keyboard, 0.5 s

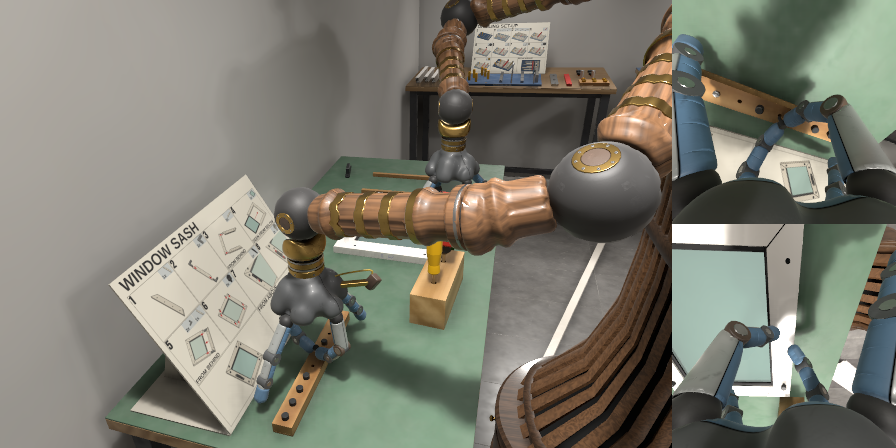R 263 603 1185, 0 100 0, 45 0 -89, 24, tips 0 -22 179, 146 0 158, 0 22 179, -143 -1 160. L -74 624 700, 0 100 0, 76 0 -65, 7, tips 0 13 163, 131 0 169, 0 -14 163, -130 0 169. Base. Camera 653, -3 46 89, 100 6 0

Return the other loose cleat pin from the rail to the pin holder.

L> f4 x7
